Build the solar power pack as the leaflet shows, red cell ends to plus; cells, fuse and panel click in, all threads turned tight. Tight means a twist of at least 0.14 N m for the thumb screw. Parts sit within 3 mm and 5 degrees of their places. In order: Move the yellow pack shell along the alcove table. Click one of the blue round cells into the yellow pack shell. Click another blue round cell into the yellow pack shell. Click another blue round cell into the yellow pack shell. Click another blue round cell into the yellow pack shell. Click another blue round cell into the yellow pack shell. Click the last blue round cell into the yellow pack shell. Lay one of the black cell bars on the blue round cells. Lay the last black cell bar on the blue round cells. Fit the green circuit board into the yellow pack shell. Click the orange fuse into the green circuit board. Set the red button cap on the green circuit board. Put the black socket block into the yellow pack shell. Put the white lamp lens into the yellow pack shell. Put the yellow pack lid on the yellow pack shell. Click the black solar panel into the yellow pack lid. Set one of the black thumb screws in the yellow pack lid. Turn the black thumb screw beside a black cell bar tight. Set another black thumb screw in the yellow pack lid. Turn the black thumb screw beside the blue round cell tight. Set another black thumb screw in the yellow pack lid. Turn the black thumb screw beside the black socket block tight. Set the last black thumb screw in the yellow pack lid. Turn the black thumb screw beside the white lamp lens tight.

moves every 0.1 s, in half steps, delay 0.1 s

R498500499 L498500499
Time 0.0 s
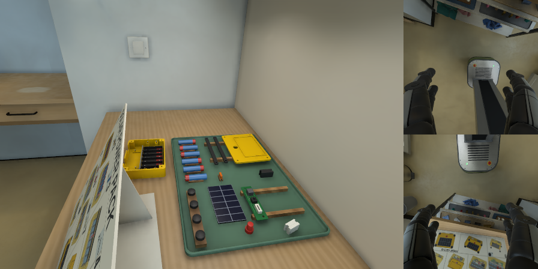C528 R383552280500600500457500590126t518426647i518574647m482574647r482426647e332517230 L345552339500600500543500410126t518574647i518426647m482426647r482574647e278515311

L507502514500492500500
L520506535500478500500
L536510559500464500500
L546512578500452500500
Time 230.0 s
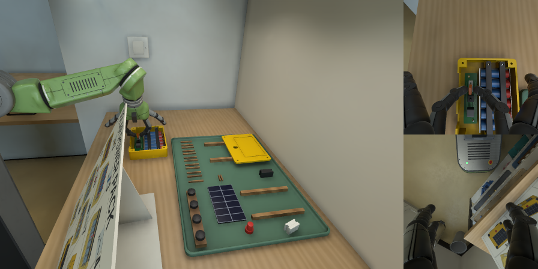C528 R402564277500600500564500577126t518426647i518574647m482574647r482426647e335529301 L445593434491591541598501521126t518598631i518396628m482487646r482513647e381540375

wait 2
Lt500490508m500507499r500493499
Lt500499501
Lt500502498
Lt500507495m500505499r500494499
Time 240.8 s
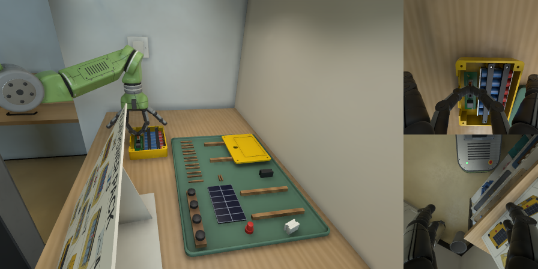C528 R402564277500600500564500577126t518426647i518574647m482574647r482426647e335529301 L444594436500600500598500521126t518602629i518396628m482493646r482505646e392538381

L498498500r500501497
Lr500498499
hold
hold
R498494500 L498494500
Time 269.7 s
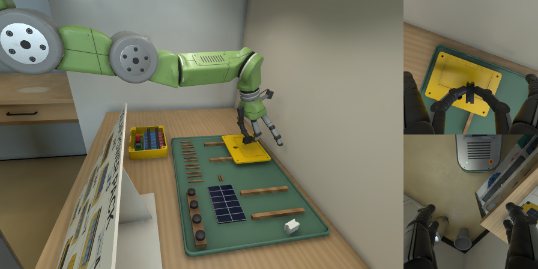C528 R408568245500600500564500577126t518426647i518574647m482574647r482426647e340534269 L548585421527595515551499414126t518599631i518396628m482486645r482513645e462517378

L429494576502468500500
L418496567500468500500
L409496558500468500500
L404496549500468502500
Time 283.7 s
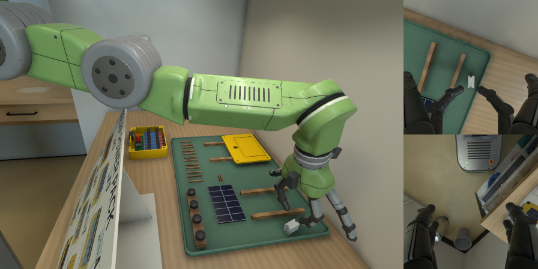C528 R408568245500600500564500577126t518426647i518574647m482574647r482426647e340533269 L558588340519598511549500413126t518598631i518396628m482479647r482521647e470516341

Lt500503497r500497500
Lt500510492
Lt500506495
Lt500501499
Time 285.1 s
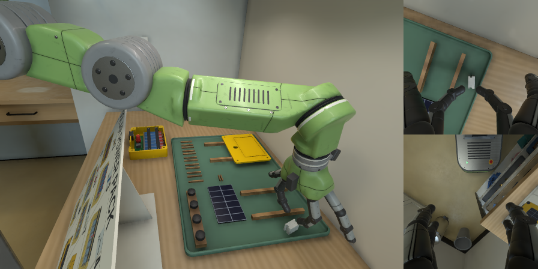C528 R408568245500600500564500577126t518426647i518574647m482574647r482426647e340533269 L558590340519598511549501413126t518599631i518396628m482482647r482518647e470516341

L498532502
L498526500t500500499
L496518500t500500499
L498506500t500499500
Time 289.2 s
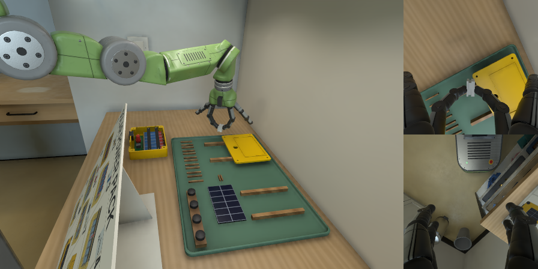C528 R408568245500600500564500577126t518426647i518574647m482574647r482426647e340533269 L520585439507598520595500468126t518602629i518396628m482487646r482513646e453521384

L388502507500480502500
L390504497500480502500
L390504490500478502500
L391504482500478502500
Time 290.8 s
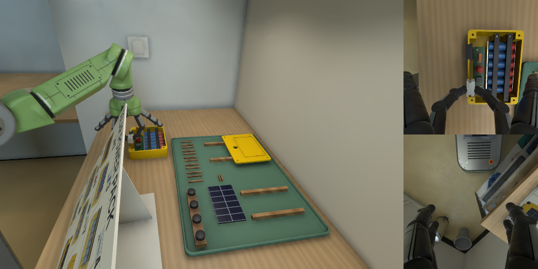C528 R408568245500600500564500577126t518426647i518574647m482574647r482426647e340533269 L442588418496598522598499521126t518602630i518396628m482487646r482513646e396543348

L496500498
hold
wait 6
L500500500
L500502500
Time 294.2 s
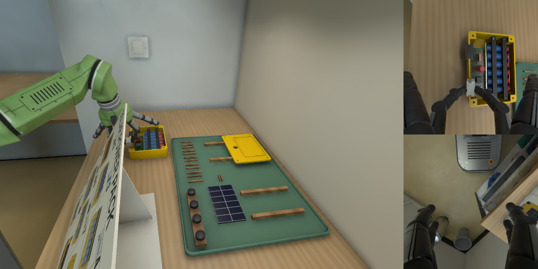C528 R408568245500600500564500577126t518426647i518574647m482574647r482426647e340533269 L441589416510592539597481518126t518602630i518396628m482487646r482513646e385547335

L503504506484498514500
L505506507480498518500
L505506507480498516500
L503506506482498514500
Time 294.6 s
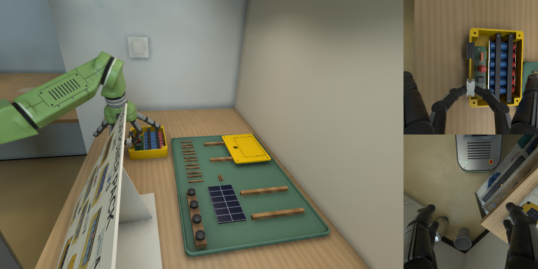C528 R408568245500600500564500577126t518426647i518574647m482574647r482426647e340533269 L441590417502595530597491521126t518602630i518396628m482487646r482513646e391546341

L501504506485500512500
hold
hold
hold
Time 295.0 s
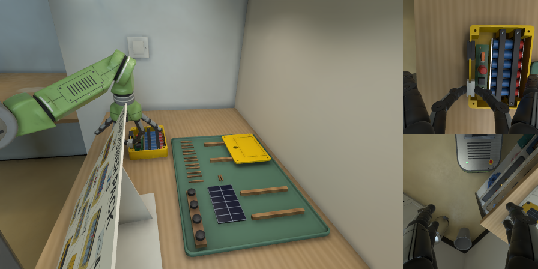C528 R408568245500600500564500577126t518426647i518574647m482574647r482426647e340533269 L442592418494598520598502521126t518602630i518396628m482487646r482513646e396545348

L498506500
L498512500
L498514500
L500514500
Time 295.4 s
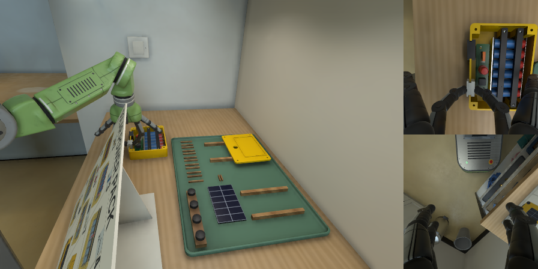C528 R408568245500600500564500577126t518426647i518574647m482574647r482426647e340533269 L442593418494598520598502521126t518602630i518396628m482487646r482513646e396545348

hold
hold
L498500500t500499500
hold
Lt500494505m500498499r500501499
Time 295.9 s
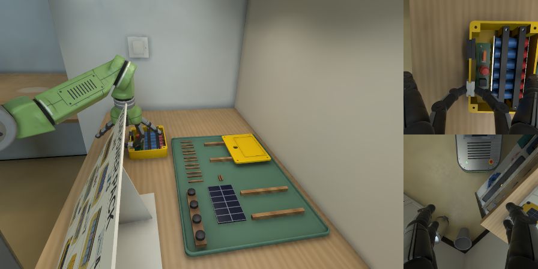C528 R408568245500600500564500577126t518426647i518574647m482574647r482426647e340533269 L442595418494598520598502521126t518602630i518396628m482487646r482513646e396546348

Lt500499500m500488500r500511499
Lt500501499m500489499r500509498
Lm500488499r500510498
Lt500499500m500498500r500514500
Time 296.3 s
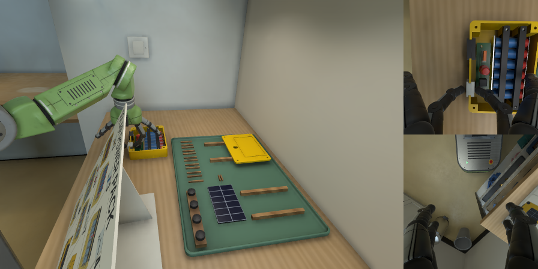C528 R408568245500600500564500577126t518426647i518574647m482574647r482426647e340533269 L442595418494598520598502521126t518600631i518396628m482479646r482517644e396546348

Lt500499500m500503501r500516503
Lm500506501r500510504
Lt500499501r500499504
Lt500499501r500491503
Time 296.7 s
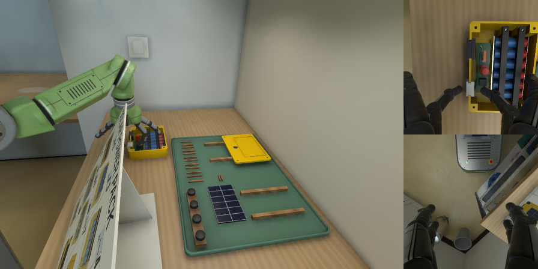C528 R408568245500600500564500577126t518426647i518574647m482574647r482426647e340533269 L442594418494598520598501521126t518599630i518396628m482478646r482528644e396546348

Lr500491503
Lr500490502
Lt500501499r500488500
Lr500489499
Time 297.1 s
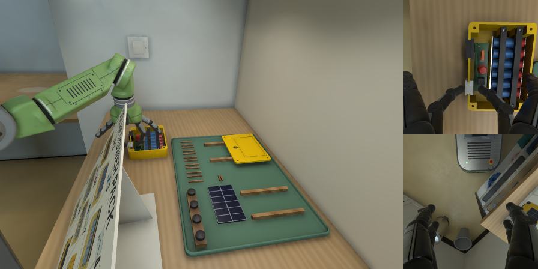C528 R408568245500600500564500577126t518426647i518574647m482574647r482426647e340533269 L443594418495598521598500521126t518598631i518396628m482480646r482522648e396546348

L494506501r500492497
L494494501t500499500r500500497
L498472502t500499500r500509498
L498464500r500509498
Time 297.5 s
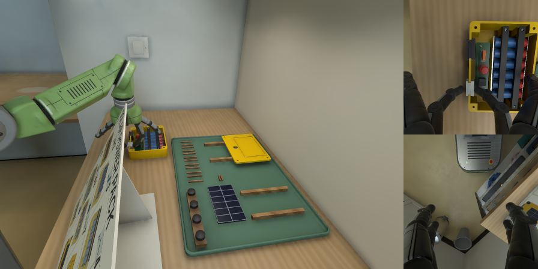C528 R408568245500600500564500577126t518426647i518574647m482574647r482426647e340533269 L442594418494598520598501521126t518599631i518396628m482480646r482514647e396545348

L498466498r500510500
L498476500m500499500r500503501
L500486500r500500502
L500494500r500498501
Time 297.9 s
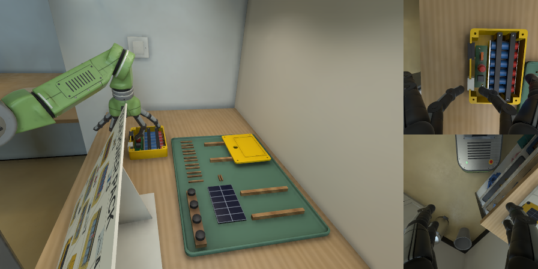C528 R408568245500600500564500577126t518426647i518574647m482574647r482426647e340533269 L442587418494598520598501521126t518598631i518396628m482480646r482524645e397543348

Lr500498501
L498498500
hold
Lt500498503m500490500r500511500
Lt500500501m500480502r500520502
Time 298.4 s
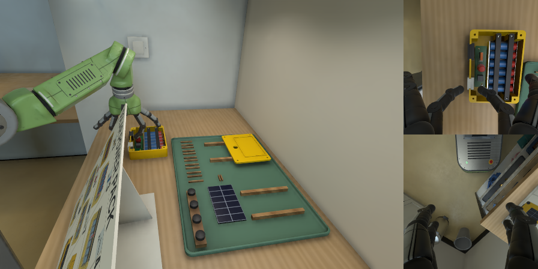C528 R408568245500600500564500577126t518426647i518574647m482574647r482426647e340533269 L442586418494598520598502521126t518598631i518396628m482479646r482522647e397543348

Lm500478502r500522502
Lt500501499m500477501r500523501
Lt500502498m500480499r500520499
Lm500483499r500516499
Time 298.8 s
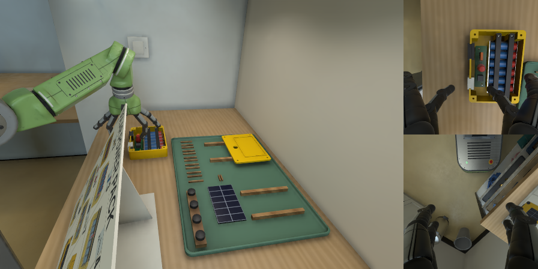C528 R408568245500600500564500577126t518426647i518574647m482574647r482426647e340533269 L442587418494598520598502521126t518598632i518396628m482457649r482544649e397543348

Lt500500499m500488499r500512499
Lm500491500r500509500
Lt500499501m500492500r500508500
Lm500493500r500508499
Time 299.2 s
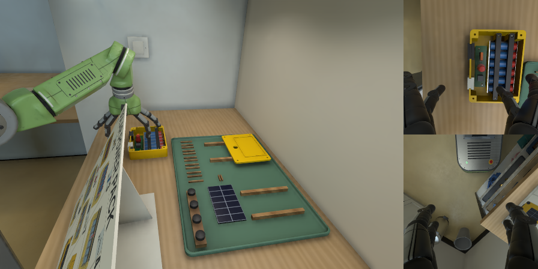C528 R408568245500600500564500577126t518426647i518574647m482574647r482426647e340533269 L442587418494598520598502521126t518599630i518396628m482439648r482562648e397543348

Lm500493499r500508499
Lm500492499r500508498
Lm500492499r500507499
L502498500m500494499r500504499
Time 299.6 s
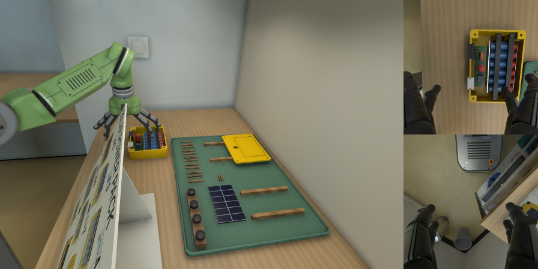C528 R408568245500600500564500577126t518426647i518574647m482574647r482426647e340533269 L442587418494598520598502521126t518598631i518396628m482431647r482571647e397543348

L520486500498500500500
L544472501
L570460502498500500500
L587454500496502498500
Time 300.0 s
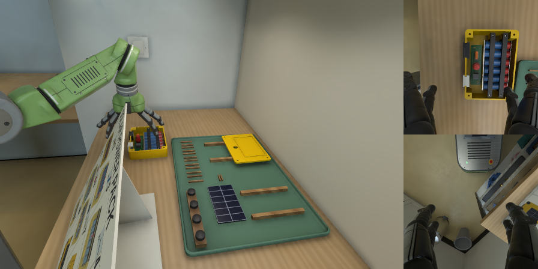C528 R408568245500600500564500577126t518426647i518574647m482574647r482426647e340533269 L447584418494598520598502522126t518598631i518396628m482424646r482576646e400542351

L593452498
L595452499496502498500
L595456497
L597458495496500498500
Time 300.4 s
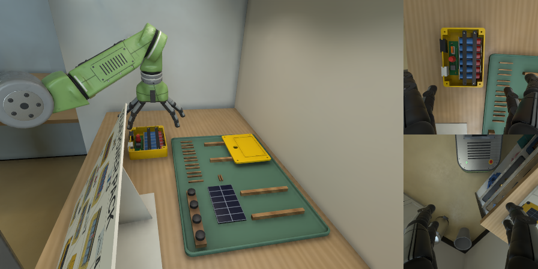C528 R408568245500600500564500577126t518426647i518574647m482574647r482426647e340533269 L463576418494598518598502521126t518598631i518396628m482424646r482576646e412536361

L597464493
L600466491496502496500
L598472487
L599474483496502496500
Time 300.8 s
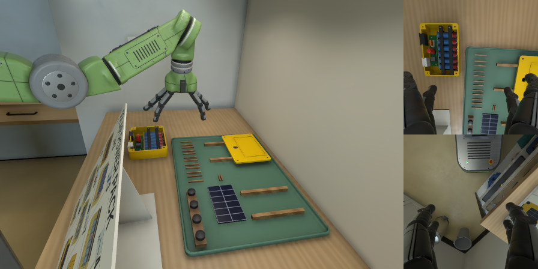C528 R408568245500600500564500577126t518426647i518574647m482574647r482426647e340533269 L487567416495599515598502520126t518598631i518396628m482424646r482576646e428528368

L599480477
L600484473
L596490469498502496500
L595494462496502496500
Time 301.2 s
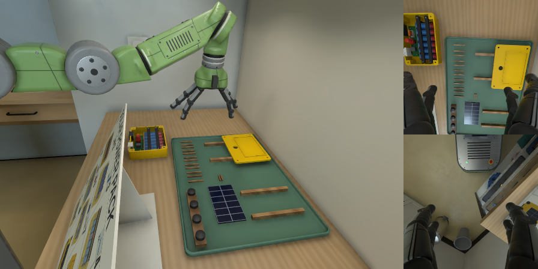C528 R408568245500600500564500577126t518426647i518574647m482574647r482426647e340533269 L509563412495599513598502520126t518598631i518396628m482424646r482576646e445521371

L594500456496500496500
L592504452496500496500
L587510445496502496500
L581512443497502494500
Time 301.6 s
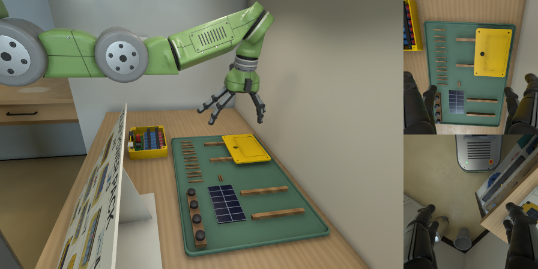C528 R408568245500600500564500577126t518426647i518574647m482574647r482426647e340533269 L530563403496599511598502519126t518598631i518396628m482424646r482576646e460514371

L566512449
L549510459
L529508475498500496500
L516504486
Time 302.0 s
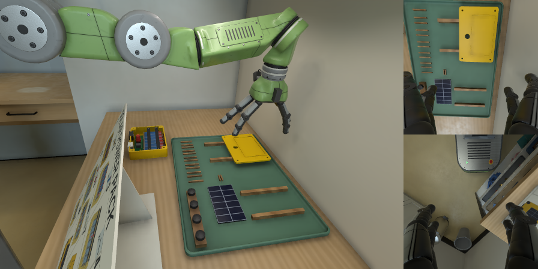C528 R408568245500600500564500577126t518426647i518574647m482574647r482426647e340533269 L544565392497600509598501518126t518598631i518396628m482424646r482576646e471506367

L505502494
hold
hold
hold
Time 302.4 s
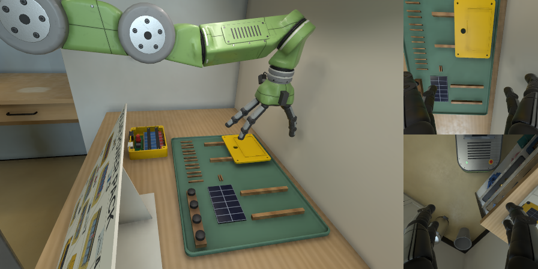C528 R408568245500600500564500577126t518426647i518574647m482574647r482426647e340533269 L547566390498600508598500518126t518598631i518396628m482424646r482576646e473504367

hold
hold
hold
L494496499
hold
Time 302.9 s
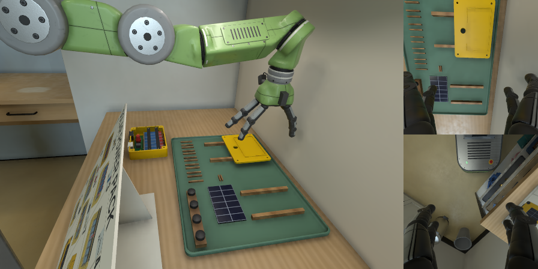C528 R408568245500600500564500577126t518426647i518574647m482574647r482426647e340533269 L547566390498600508598500518126t518598631i518396628m482424646r482576646e473505367

hold
hold
hold
B494505500
B483515499
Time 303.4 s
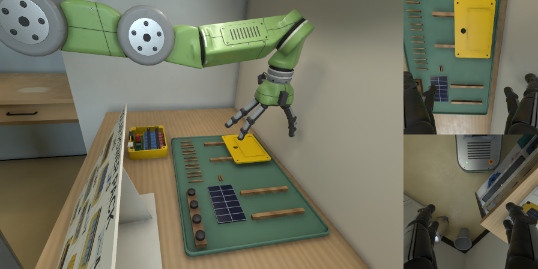C528 R408568245500600500564500577126t518426647i518574647m482574647r482426647e340533269 L547566390498600508598500518126t518598631i518396628m482424646r482576646e472505367

L495498506 B471526499
B462533499
B457536500
B458536499
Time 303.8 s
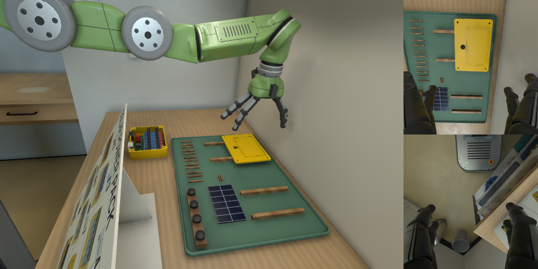C528 R405568261500600500564500577126t518426647i518574647m482574647r482426647e337533283 L544566406499600509598500518126t518598631i518396628m482424646r482576646e470505381

B463532499
B473523499
B485513500
hold
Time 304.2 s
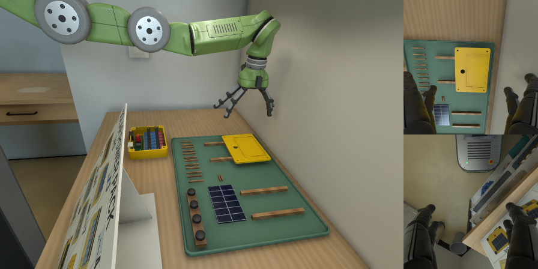C528 R401568281500600499564501577126t518426647i518574647m482574647r482426647e334533303 L541566426499600508598500518126t518598631i518396628m482424646r482576646e467505400

hold
hold
hold
hold
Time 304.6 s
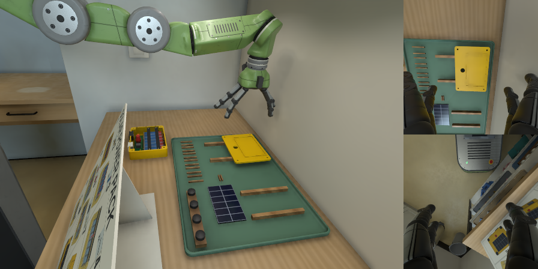C528 R402569279500600500564500577126t518426647i518574647m482574647r482426647e334533305 L541566424498600509598500518126t518598631i518396628m482424646r482576646e467505401

hold
hold
hold
hold
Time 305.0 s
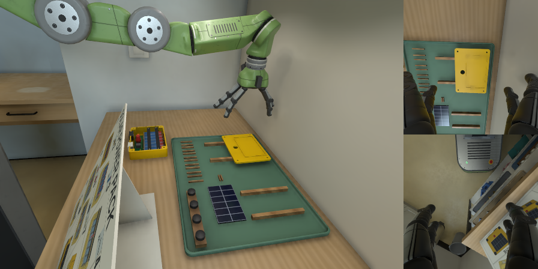C528 R402568281500600500564500577126t518426647i518574647m482574647r482426647e334533305 L541566426498600508598500518126t518598631i518396628m482424646r482576646e467505402

hold
hold
R498508502e502510500 L496506502e502508500
R498524502e502524500 L496522502e502522500
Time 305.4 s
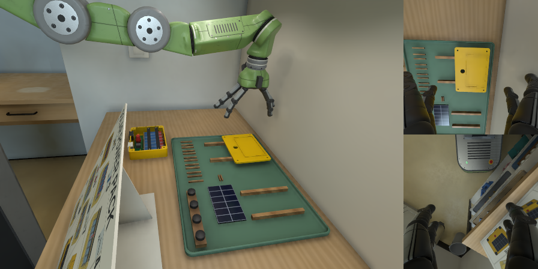C528 R402568280500600500564500577126t518426647i518574647m482574647r482426647e334533305 L541566425498600508598500518126t518598631i518396628m482424646r482576646e467505402

R496540500e502540500 L496540500e502536500
R498550500e502550500 L496550500e502544500
R498554500e502554500 L496552498e502548500
R498552500e502552500 L498548500e502548500
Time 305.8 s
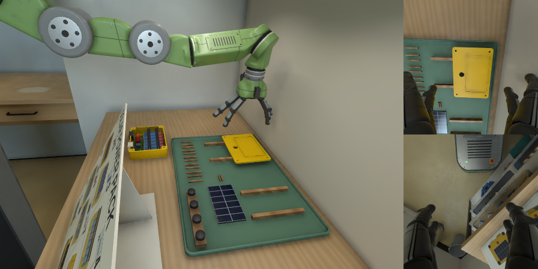C528 R402578280500600500564500577126t518426647i518574647m482574647r482426647e334541305 L541576425498600508598500518126t518598631i518396628m482424646r482576646e467512402

R496546500e502548500 L498544500e502546500
R496542500e502542500 L496538502e500544500
R496532500e502534500 L494530499e500538500
R498516500e502518498 L496514500e502524500
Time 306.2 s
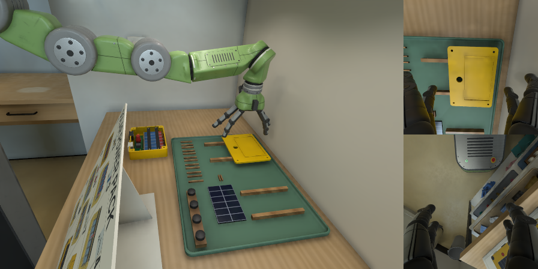C528 R402587280500600500564500577126t518426647i518574647m482574647r482426647e334552305 L541585425499600508598500518126t518598631i518396628m482424646r482576646e467522402

Le504510500
hold
hold
hold
L498514500
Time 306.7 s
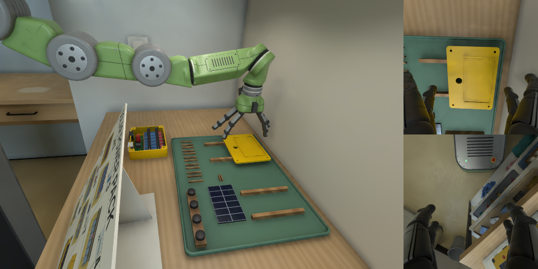C528 R402589280500600500564500577126t518426647i518574647m482574647r482426647e334554305 L541586425498600508598500518126t518598631i518396628m482424646r482576646e467526402

L498530498
L498542498
L500542498
L496534498
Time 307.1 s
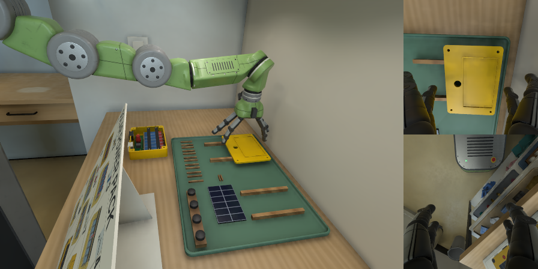C528 R402589280500600500564500577126t518426647i518574647m482574647r482426647e334554305 L541592425498600508598500518126t518598631i518396628m482424646r482576646e467527402

L490522497
hold
hold
hold
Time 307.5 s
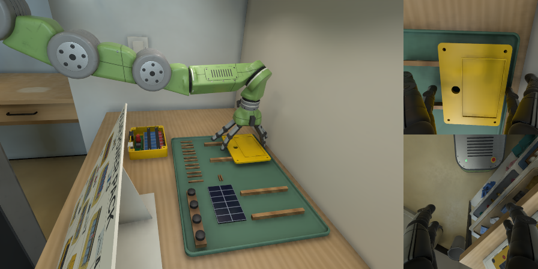C528 R402589280500600500564500577126t518426647i518574647m482574647r482426647e334554305 L541598424498600508598500518126t518598631i518396628m482424646r482576646e467529402

hold
Lm500502500r500495501
Lm500504500
Lm500504500
Lm500505500r500495500
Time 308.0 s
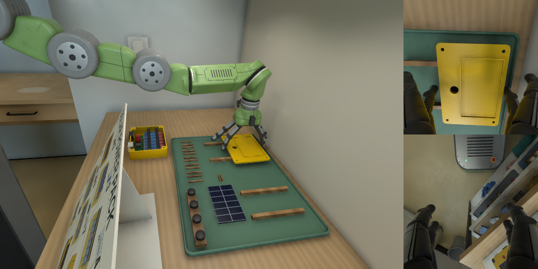C528 R402589280500600500564500577126t518426647i518574647m482574647r482426647e334554305 L541598425498600508598500518126t518598631i518396628m482427647r482572647e467529402

L496498500m500507501r500495500
Lm500508501r500495500
Lm500509501r500492501
Lm500511502r500489502
Lm500514502r500488502
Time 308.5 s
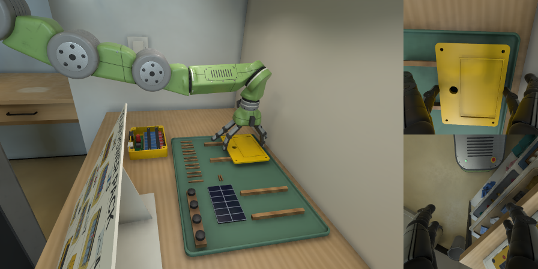C528 R402589280500600500564500577126t518426647i518574647m482574647r482426647e334554305 L541598425498600508598500518126t518598631i518396628m482431646r482570646e467529402

Lm500517503
hold
Lr500487503
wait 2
L496496502
L496494502
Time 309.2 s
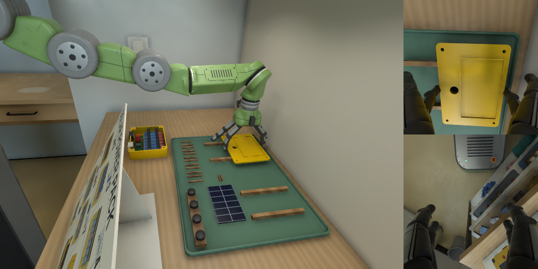C528 R402589280500600500564500577126t518426647i518574647m482574647r482426647e334554305 L541598425498600508598500518126t518598631i518396628m482434646r482571645e467529402

hold
L496496500
hold
hold
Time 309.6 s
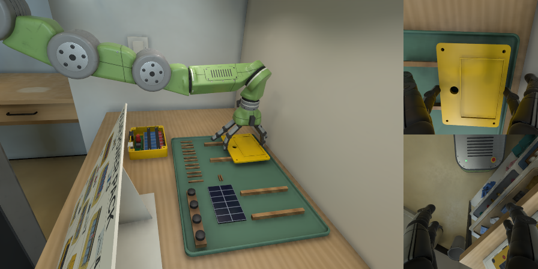C528 R402589280500600500564500577126t518426647i518574647m482574647r482426647e334554305 L541598425498600508598500518126t518598631i518396628m482434646r482571645e467529402

L496482500
L496466500
L492452499
L480448502
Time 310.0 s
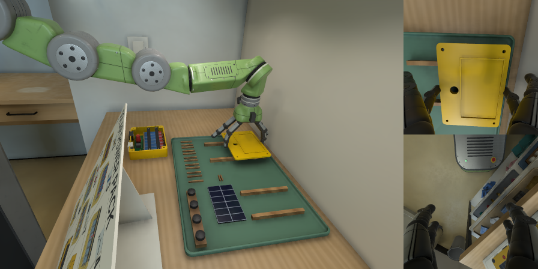C528 R402589280500600500564500577126t518426647i518574647m482574647r482426647e334554305 L541594425499600508598500518126t518598631i518396628m482434646r482571645e466529402

L449456508
L414470515
L393482518500498502500
L387486518
